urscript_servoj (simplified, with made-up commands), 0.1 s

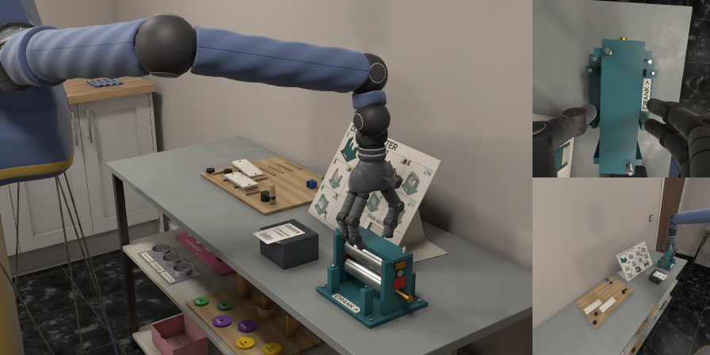R joints 110 60 -125 71 -76 12 -94, 796 -738 165, 1 -5 -100, -97 -25 1, 67, tips 0 -45 176, 15 44 178, -15 44 178. Torso joints 749. Base. Camera 195 -2004 812, 26 90 -34, 96 -28 -3
servoj([1.9164, 1.0439, -2.1899, 1.2433, -1.3221, 0.2049, -1.6448])
rq_move(143)
set_thumb([0.000, -0.045, 0.176])
set_index([0.015, 0.044, 0.178])
set_middle([-0.015, 0.044, 0.178])
set_torso([0.749])
set_base([0.000, 0.000, 0.0000])

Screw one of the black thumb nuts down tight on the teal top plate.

servoj([1.9762, 1.0492, -2.1992, 1.2861, -1.3566, 0.2053, -1.6203])
rq_move(172)
set_thumb([0.000, -0.033, 0.176])
set_index([0.015, 0.032, 0.178])
set_middle([-0.015, 0.032, 0.178])
